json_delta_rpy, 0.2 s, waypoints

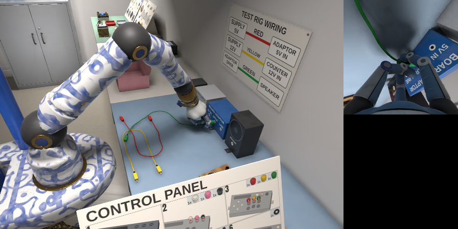R 636 137 32, 46 0 -89, 89 0 46, 10, tips 0 24 113, 7 3 145, -6 3 145. Base. Camera 231 -552 669, 27 75 -60, 95 -31 4

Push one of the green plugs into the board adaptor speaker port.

{"arm": {"position": {"x": 7.4, "y": 0.1, "z": 2.7}, "grip": 0.05, "thumb": {"thumb_x": 0.0, "thumb_y": 0.0, "thumb_z": 0.9}, "index": {"index_x": -2.4, "index_y": -0.4, "index_z": -1.2}, "middle": {"middle_x": 2.8, "middle_y": -0.5, "middle_z": -1.2}}, "base": {"forward": 0.0, "left": -0.1, "turn_left": 0.0}}
